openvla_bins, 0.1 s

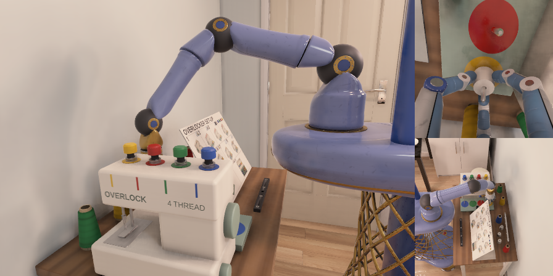R -149 202 747, 4 97 24, -63 20 -75, 27, tips 0 -21 146, 19 11 146, -19 11 146. Base. Camera 414, -4 -97 -23

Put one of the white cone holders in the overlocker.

128 130 128 128 128 128 23 128 128 128 128 128 128 128 128 128 128 128 128
